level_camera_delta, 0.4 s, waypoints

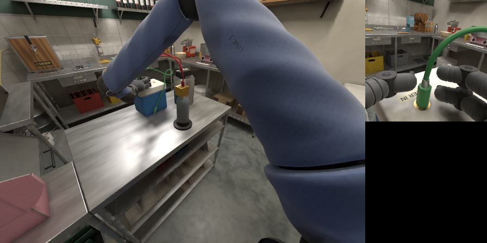R -281 269 802, -7 8 99, 100 -5 7, 23, tips 0 -23 159, 15 22 160, -15 22 160. Base. Camera 1342, 0 60 80, 100 0 0

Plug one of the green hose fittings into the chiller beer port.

R499496502501500504499t500500500i500498500m500500500 B500500500
